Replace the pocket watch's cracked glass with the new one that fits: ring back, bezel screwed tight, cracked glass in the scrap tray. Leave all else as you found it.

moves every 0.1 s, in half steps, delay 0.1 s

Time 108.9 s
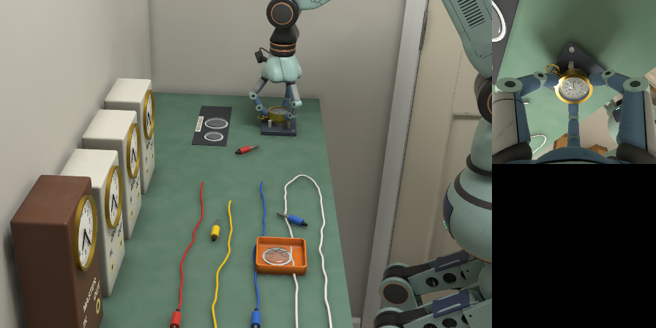C527 R525655625500600500600500509051t500467638i530516639m470516639e597548609

R500494500501484502500t500497504i503501504m498501504
R500496500501476502500t500497504i503501505m498501505
R502498499500462500500m499501504
R500500500499434498500t500498502i501501501m500501501
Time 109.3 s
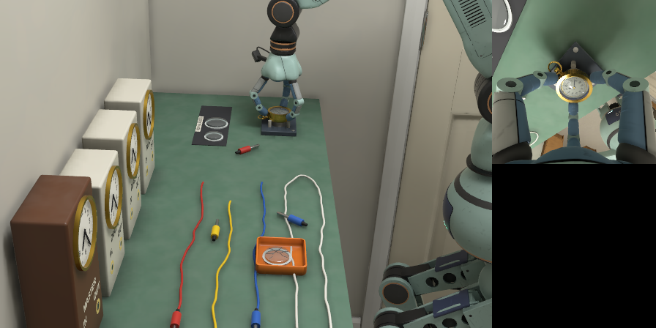C527 R525654625500600501597500525058t500464642i533518643m467518644e598548609

R500500500499408498500t500498501i501501500m499502499
R500500500500396500500t500497500i502502499m498502499
R500500500500394500500t500497500i502502500
R500500500500392500500m498501500
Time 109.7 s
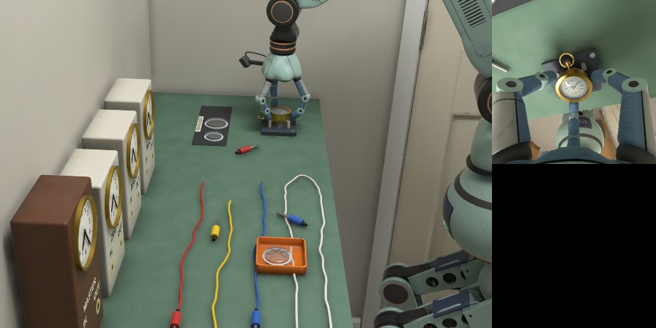C527 R525654625500600500559500581062t500461643i534519643m466519643e598548609

R500500500500392500500
R501500502500392500500t500499500m499501500
R500500500500394500500
R500500500499394498500
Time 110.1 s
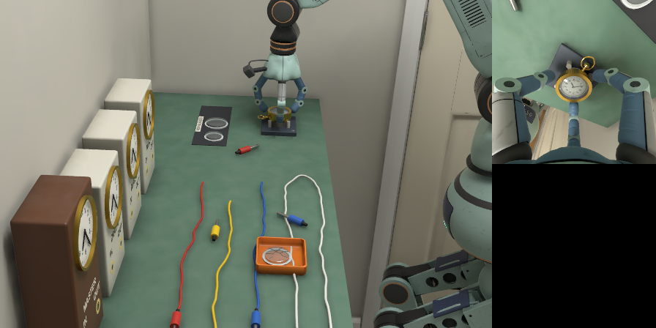C527 R525654625500600500481500598065t500459643i535520644m465520643e598548609

R500500500499394498500
R500502500500392500500
R500500500500392500500
R500500500500394500500
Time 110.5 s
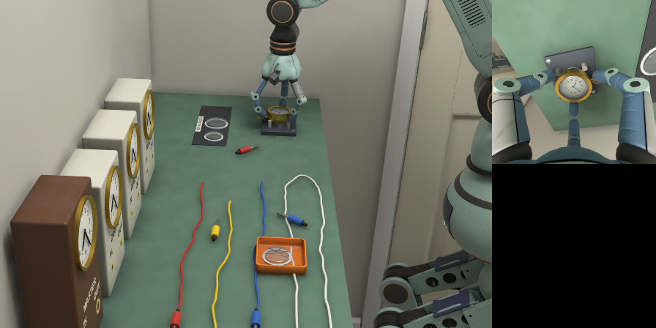C527 R525655625500600500416500554065t500459643i535520644m465521643e598548609

R500500500500394500500
R500500500502394499500
R500500500502392499500
R500500500499394498500
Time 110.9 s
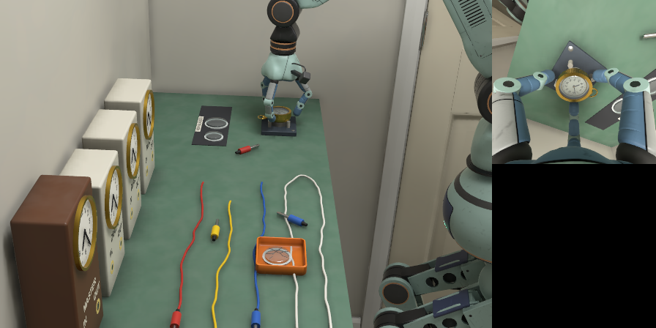C527 R525654625500600501403500476065t500459643i535520644m465521643e598548609

R500500500499402498500
R500500500500438500500
R500500500500478500500
hold
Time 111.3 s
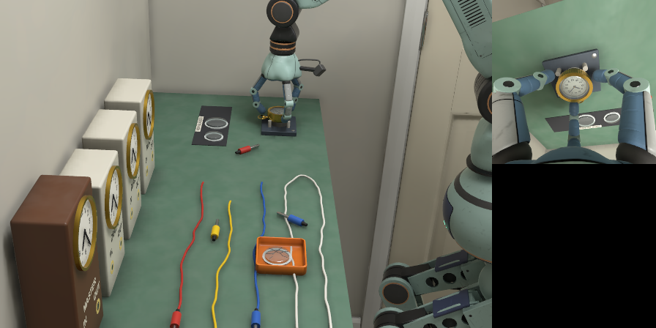C527 R525654625500600500432500427065t500459643i535520644m465521643e598548609

R500500500500500500500
hold
R500500500500502500500t500503497i496498493m505497493
R500500500500508500500t500508493i491495489m509495489
R500502500500514500500t500511491i494497495m506497495
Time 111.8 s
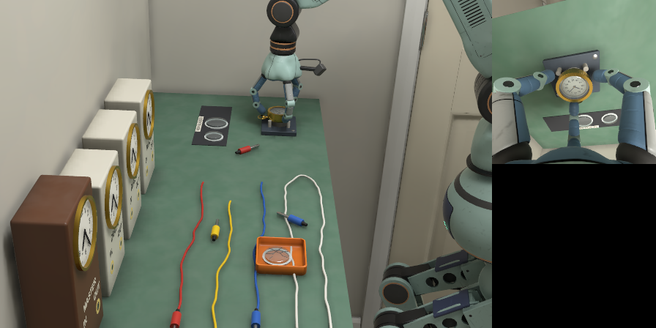C527 R525654625500600500431500427060t500461642i533519640m467519640e598548609

R502502499500522500500t500507497i497499501m502499501
R502502499500534500500i493496501m506496501
R500502500500562500500t500508500i486492497m514491497
R500502500500592500500t500509499i485491495m515491495
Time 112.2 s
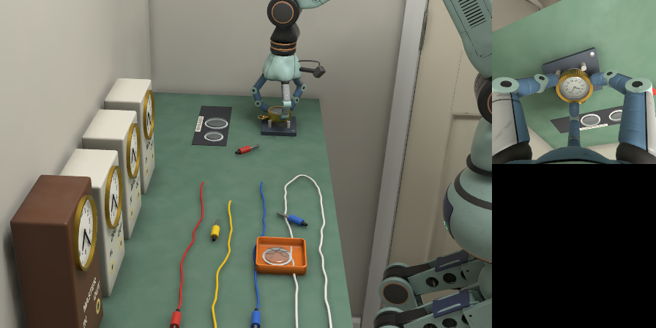C527 R525655625500600500417500445052t500466638i529517639m471517638e598548609

R500502500500606500500t500510496i486492493m515492493
R502502499500610500500m514493493
R502502499500610500500
R500500500501608502500
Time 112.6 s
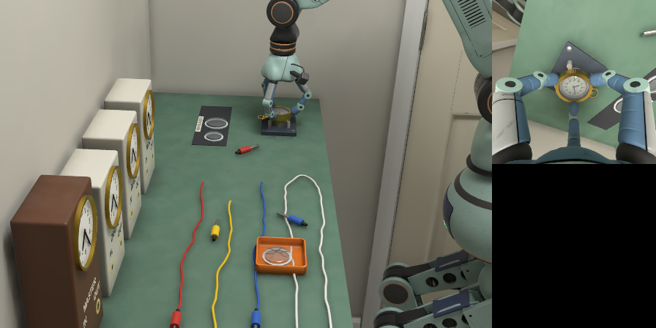C527 R525655625500600500402500521050t500466639i529517638m472517638e598548609

R500500500501608502500
R500500500500608500500
R500500500500608500500
R500500500500608500500
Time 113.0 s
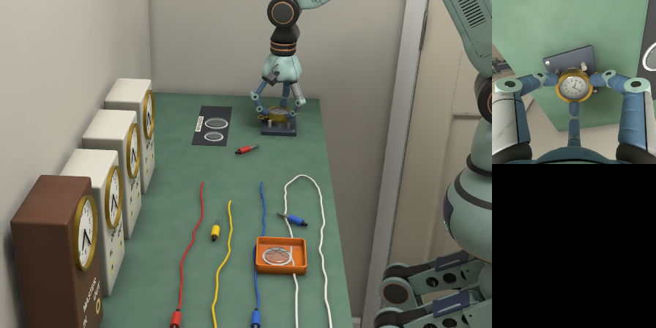C527 R525655625500600500449500586051t500466639i529516638m473517637e598548609

R500500500501608502500
R500500500501604502500t500509497i484496494m511488494
R500500500500468500500i483498494m508484494
hold
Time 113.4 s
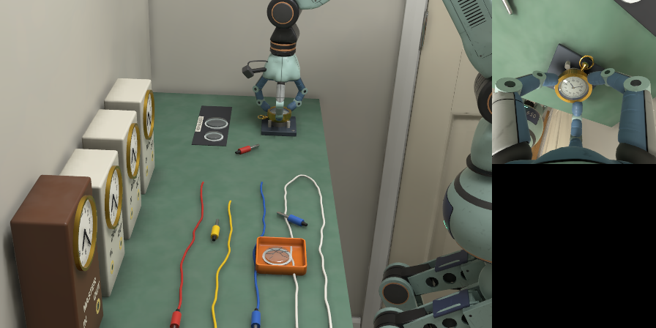C527 R525655625500600501513500599050t500466639i529514637m475521637e598548609

hold
Rt500511496i489494496m513489494
hold
R504500498500504500500t500513495i488492494m516488492
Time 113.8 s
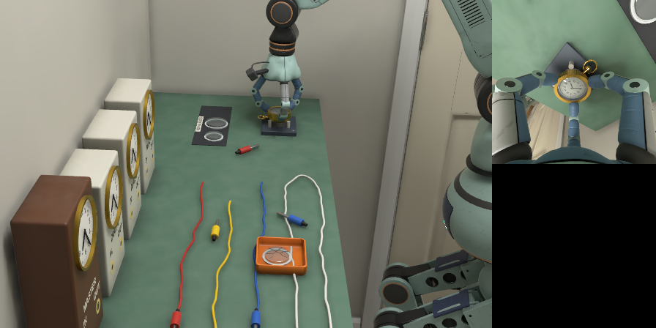C527 R524655625500600500484500599050t500465639i526517637m471517637e597548609

R507500497500518500500i487492494
R507500497500530500500m516487491
R507500497499534498500i485493493
R506500498499536498500
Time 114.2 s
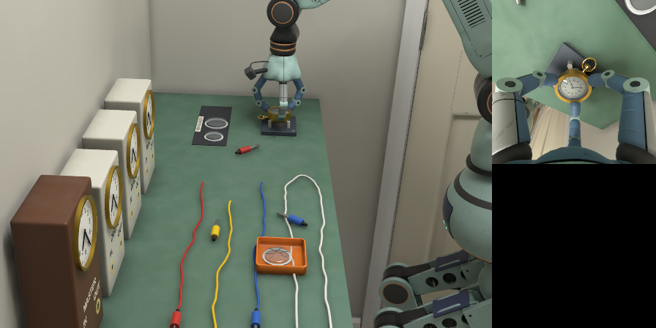C527 R525655625500600500500500600050t500466639i528515637m473519637e598548609

R506502498500538500500i483494493m512485493
R505502496500538500500
R503502497500536500500
R503504497500534500500i480497492m510484494
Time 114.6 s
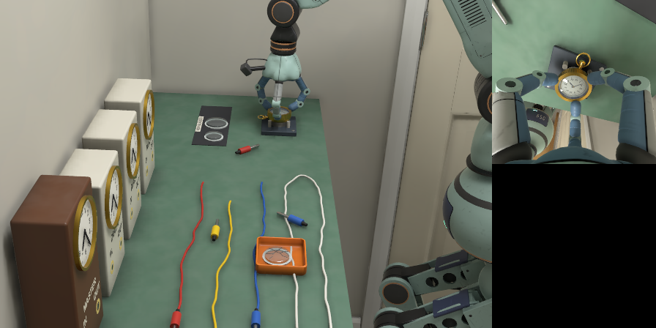C527 R525654625500600500527500596049t500466638i530513637m475518635e598548609

R504508498500526500500t500508497i483500494m508486495
R504510498499518498500t500503500i487503497m504487497
R498500501500494500500t500501501i489505498m502489498
Rt500502501i488505498
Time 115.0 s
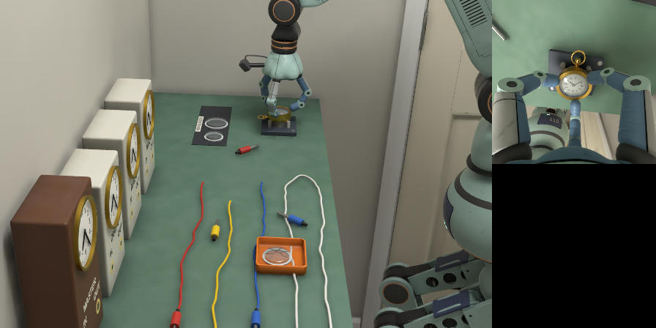C527 R525654625500600500540500592047t500467637i530513637m474517636e599547609

hold
Rt500506496i492497494m507492494
R501504497i492495494m508493493
Rt500503498i495497497m505496497
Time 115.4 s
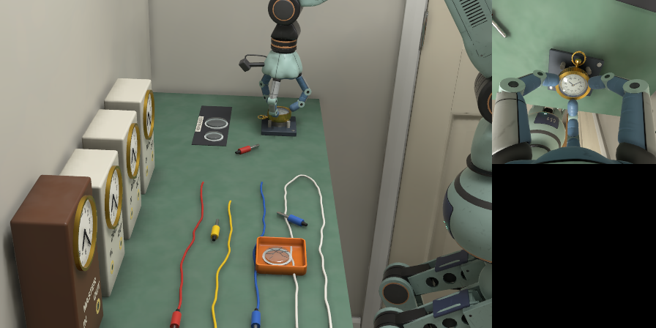C527 R525653625499600500536500593047t500467638i525518636m472514636e599547609

R498500496499502498500t500500501i499500501m500499501
R498500496t500497504i501501504m498501504
R499504498t500494506i503502506m496501506
R499510498t500495506i504502507m496502507
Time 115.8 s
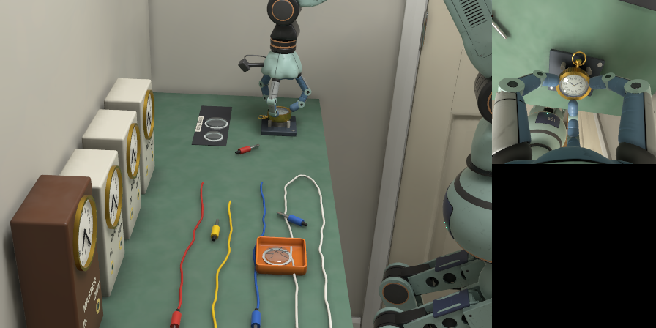C527 R525653625500600500536500593049t500466639i525519637m472515637e598548609

R501516497
R502518499i505502507m498501504
Ri507502507
Ri508503508
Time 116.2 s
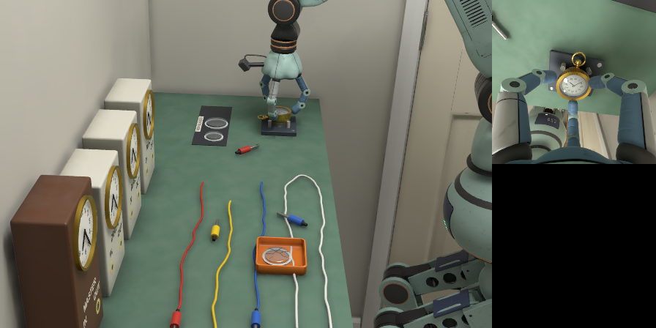C527 R524653625499600501537499593054t500462644i524519639m467517644e599547608

Ri510504508m501499498
Rt500498500i511505508
R501516497t500495502i516506509m498502500
R500490500i506500501m496504502
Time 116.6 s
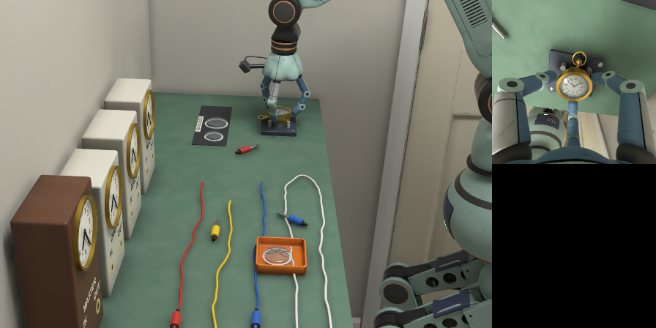C527 R525655625500600501536499593059t500462644i532522646m468516643e598548609

R500480500t500497501i501498498
R500482500i498497496m498503501
R500490500t500500499m499502500
R500496500
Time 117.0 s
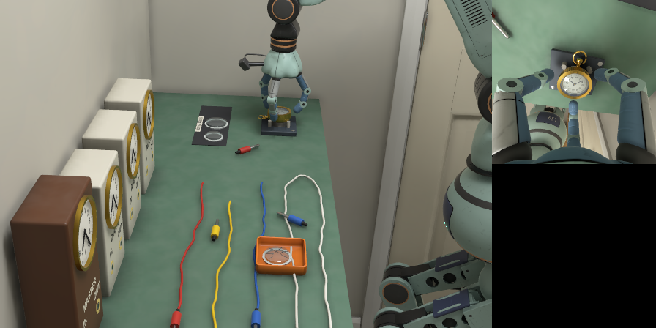C527 R525652625500600500536500593068t500457646i536522646m464520645e599547608

Rm499501500
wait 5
R500502500
hold
hold
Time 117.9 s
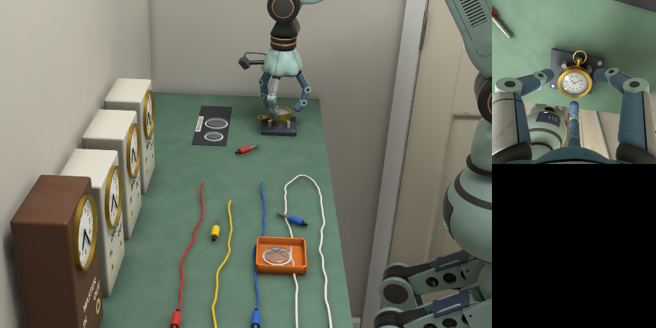C527 R525652625500600500536500593069t500457645i537521645m464521645e599547608

hold
R500506500
R498514501500498500500
R499516503
R501512502
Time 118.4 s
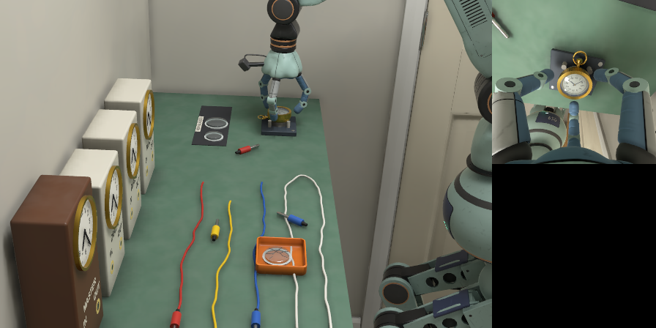C527 R525653625500600500536500593069t500457645i537521645m464521645e598548609

R502506499
hold
hold
hold
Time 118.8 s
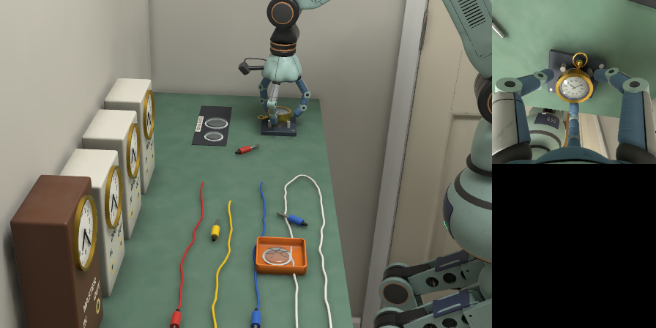C527 R525655625500600500536500593069t500457645i537521645m464521645e598548609

R498500501t500506495i490494488m510494488
R498502501t500511490
R500504500t500511488i491494489m509495489
Rt500508494i501500501m499500501
R500500500500502500500t500506501i494497501m506497501
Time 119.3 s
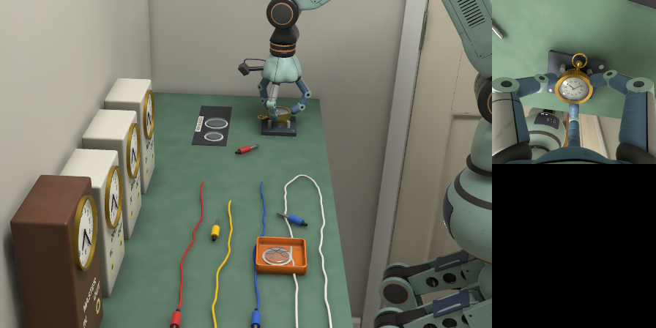C527 R525656625500600500536500593052t500465636i530517635m470517635e597548609

R500498500500506500500t500508503i487492498m513492498
R501500502500514500500t500511500i481490493m519489493
R500502500500522500500t500511497
R500502500500526500500t500512496m516490493
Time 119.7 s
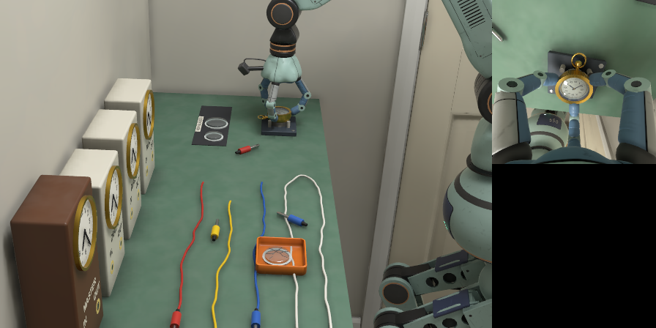C527 R525656625500600500543500590050t500466640i529515637m472517637e597548609

R500500500500528500500i481494493
R498500501500528500500i480496493m514487493
R500502500500526500500m513485493
R500500500500496500500i479499493m512483493
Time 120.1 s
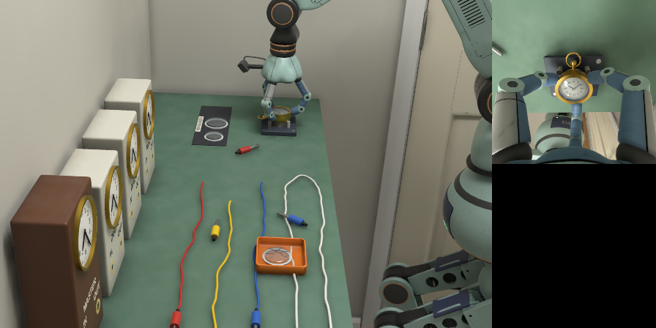C527 R525656625500600500559500581050t500467640i530511637m474521637e597548609

Ri479501493m511481493
hold
Ri480501493
hold
Rt500510497i484499495m512487494
R501500497t500504499i494500498m504494498
R503498497t500499501i501500501m500500501
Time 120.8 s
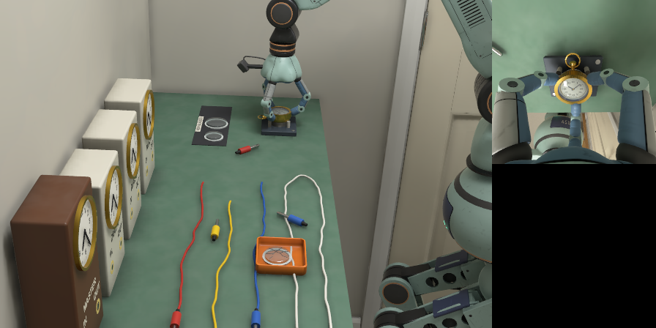C527 R525656625500600500555500584051t500466641i529513638m473520638e597548609

Rt500497503i502501504m498501504
R501498497t500496505i503502507m496502507
R501498497t500490507i507507509m490503509
R500496500t500492504i508509507m492501505
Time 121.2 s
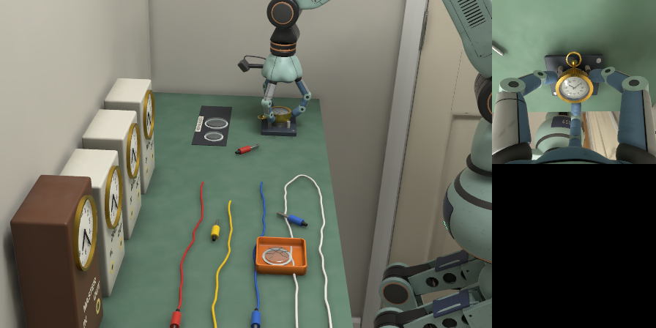C527 R525655625500600500556500583059t500462645i534515643m470522643e598548609

R500490500i504506503m494500502
R500482500t500498499i501503500
R502466499m498499500
R502450499t500500499
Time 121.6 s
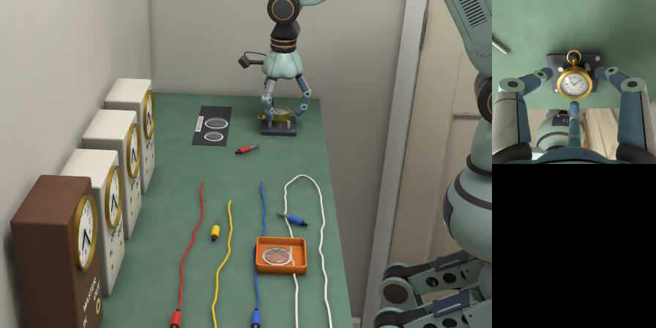C527 R525651625500600500556500583073t500455647i539522647m462523647e600547608

R508434499
R517424495
R524426494
R525438493
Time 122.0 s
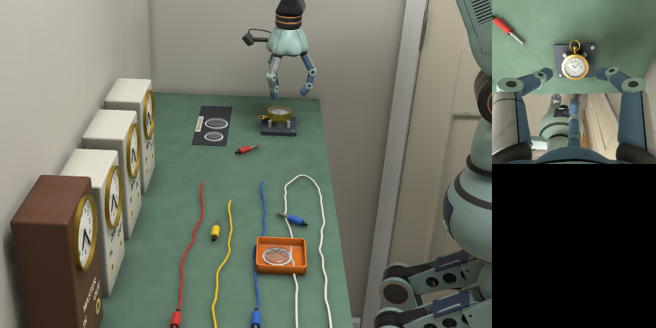C527 R528635624500600500556500583073t500455647i539522647m461522647e608543606

R523456492
R517472495
R508486499
hold
